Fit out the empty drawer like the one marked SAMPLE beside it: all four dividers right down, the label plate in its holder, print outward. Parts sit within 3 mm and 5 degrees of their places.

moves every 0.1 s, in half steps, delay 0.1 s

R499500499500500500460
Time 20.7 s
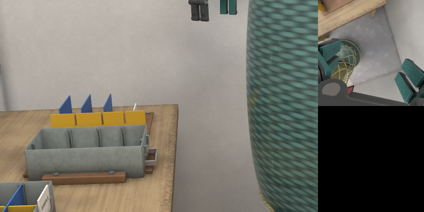C519 R532560605500600500568500574112e651487615

R489506494500498500460
R473514487500494500460
R452526480500488500460
R431536473500482500460e418472513
R420542467500480500470e401474516
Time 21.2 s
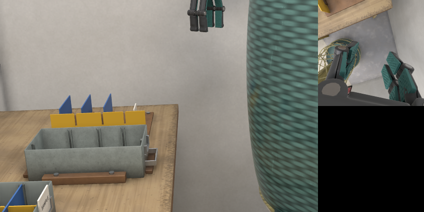C519 R524564602500600500563500578057e644483616

R417544467501480501500e395478513
R415544465501480501500e394484512
R417544464499480501500e394492509
R415544465499478501500e395498508
R417544467500478503500e397502503
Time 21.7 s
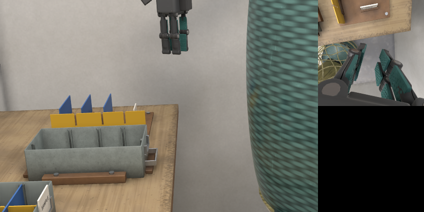C519 R502577593501600500546499589030e614478619

R417544467500480503500e397506501
R415546465500480503500e395512499
R415546465500480503500e397518498
R415544465501478501500e400522495
R415544465501478501500
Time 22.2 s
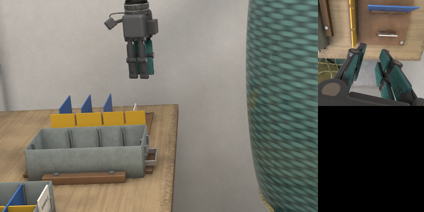C519 R479589583501600500528500596030e585480619

R417544467499480501500
R417544467499480501500e408532487
R418544468500480503500e412536485
R431538473500484503500e427534485
R449526480501488501500e449524488
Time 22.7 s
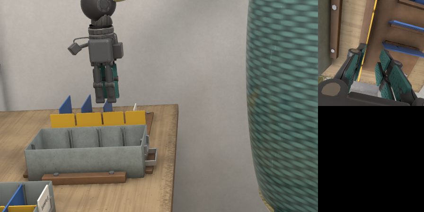C519 R457602574501600500509500600030e558488615

R472514488501492501500e470514493
R490504496e492504497
hold
hold
R500502500
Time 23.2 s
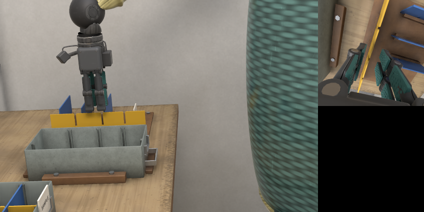C519 R452604572500600500504500600030e551491613

R499516499
R499532499499500501500
R497538497
R497534497
R500518497
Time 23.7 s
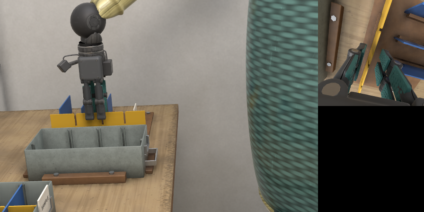C519 R451611571500600500504500600030e549494613

hold
hold
R500500500500500500470
hold
R500500500
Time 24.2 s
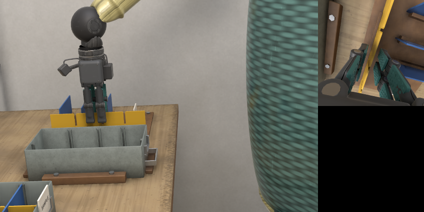C519 R451613571500600500504500600014e548495613

hold
hold
hold
R499476499e508494503
R499448499e518482502
R501420496e524464496
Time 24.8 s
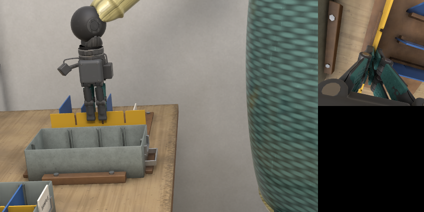C519 R451611571500600500504500600002e549494613

R500406483e523454489
R499420453e504456479
R498446421e485462470
R498472401e466468463
R498490393e455476460
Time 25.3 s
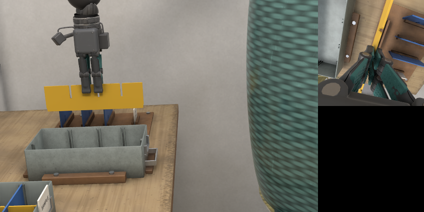C519 R451591562499600500504500600002e551483609

R499500391e452480457
R499500391e451482456
R499500391e451482453
R501502398e452486454
R501512426
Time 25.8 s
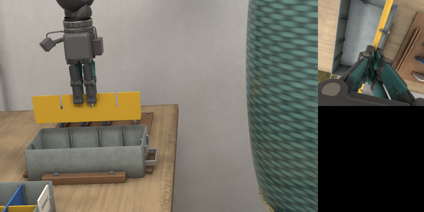C519 R452590532500600500504500600002e538477596

R500522460
R500518486
hold
hold
hold
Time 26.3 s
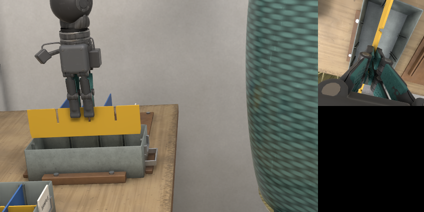C519 R452593521500600500504500600002e531477591

R500508500
R500516500
R500520500
R500522500
R500526500e491516506
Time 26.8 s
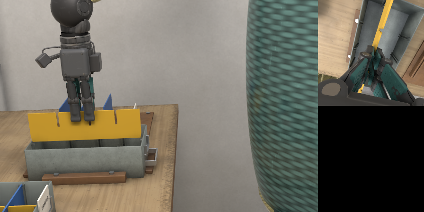C519 R452596521500600500504500600002e530478590

R500530500
R500538500
R500546500499500501500
R501546499e482526501
R501542499e483526503
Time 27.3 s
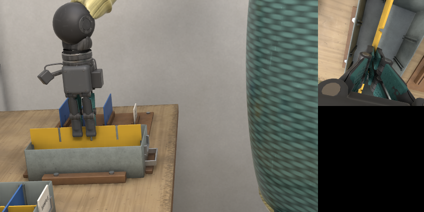C519 R452606521500600499504501600002e526483590

R500530500500500500500e486516497
R500520500e492510497
R500508500
hold
R500502500
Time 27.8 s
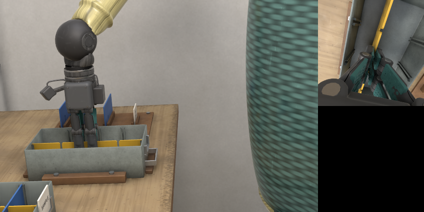C519 R452613521500600499504501600003e524487590

hold
R500502500500500500510
R500502500500500500509
hold
hold
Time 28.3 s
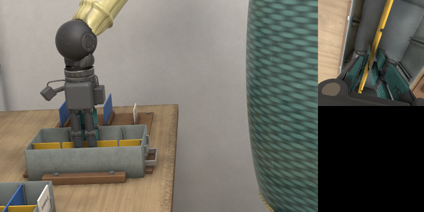C519 R452614521500600499504501600016e523487590

R500496500
R500480500
R499460501500502500515
R494448520500512500500e527476510
R488450542500524500500e534480517
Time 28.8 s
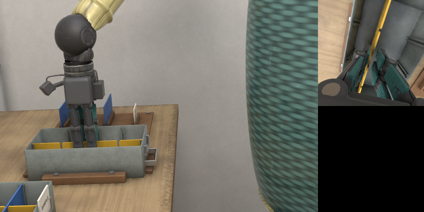C519 R452609521499600499505501600015e525484590

R478470569500536500500e531490520
R472492586500546500500e525500520
R471502593499552499500e521504519
R472504595500552500500e517504517
R472502595501552499500e514504514
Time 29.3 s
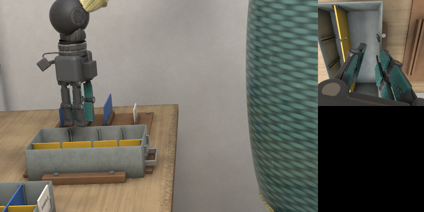C519 R446603540500600499540501592030e533482596

R472504595501552499500e511504511
R471504593500552500500e508508511
R471502593501552501500e507508510
R472502595503552500500e503510509
R471502593503550500500e501510507
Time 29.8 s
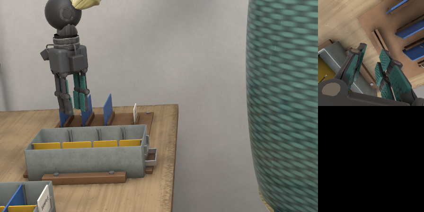C519 R438604566500600499579501561030e536484600

R471502593501550501500e496512504
R471502593500552500500e493514504
R472502592501550499500e489518503
R475504586503546500500e487518501
R480502568503538500500e492514500
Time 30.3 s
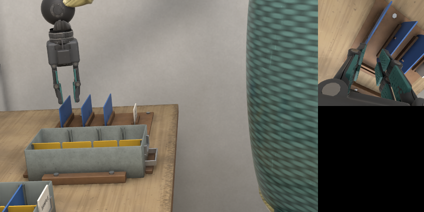C519 R429604592500600499599500517030e535489602

R486500545501526501500
R493500521501512501500
hold
hold
hold
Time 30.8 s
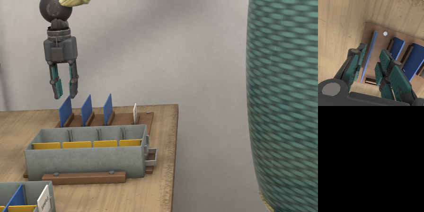C519 R426605603500600500600500496030e533491602

hold
hold
R499516499
R497532497
R496540499
